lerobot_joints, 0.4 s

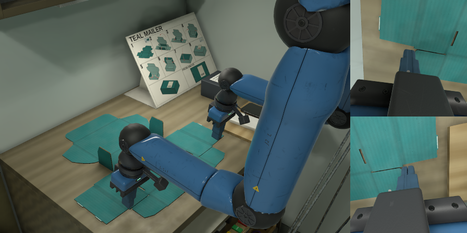R joints -6 1 96 -3 -86 7, 481 -184 46, 19 -3 -98, -2 -100 3, 0. L joints 0 1 95 -1 -86 -2, 487 224 47, 19 2 -98, -2 -100 -3, 0. Torso joints 744. Base. Camera -90 706 774, 55 -65 -53, -77 -64 -1
{"right_j1.pos": -6.1, "right_j2.pos": 0.8, "right_j3.pos": 95.8, "right_j4.pos": -2.9, "right_j5.pos": -86.0, "right_j6.pos": 7.0, "right_grip.pos": 0, "left_j1.pos": 0.4, "left_j2.pos": 1.2, "left_j3.pos": 95.3, "left_j4.pos": -1.3, "left_j5.pos": -85.5, "left_j6.pos": -1.5, "left_grip.pos": 0, "t1.pos": 744.1, "forward.pos": 0.0, "left.pos": 0.0, "turn_left.pos": 0.0}

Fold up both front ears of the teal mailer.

{"right_j1.pos": -6.6, "right_j2.pos": -1.7, "right_j3.pos": 96.0, "right_j4.pos": -4.3, "right_j5.pos": -84.7, "right_j6.pos": 7.4, "right_grip.pos": 5, "left_j1.pos": 0.2, "left_j2.pos": -1.4, "left_j3.pos": 95.7, "left_j4.pos": -2.6, "left_j5.pos": -84.0, "left_j6.pos": -1.3, "left_grip.pos": 0, "t1.pos": 744.1, "forward.pos": -0.2, "left.pos": 0.0, "turn_left.pos": 0.0}
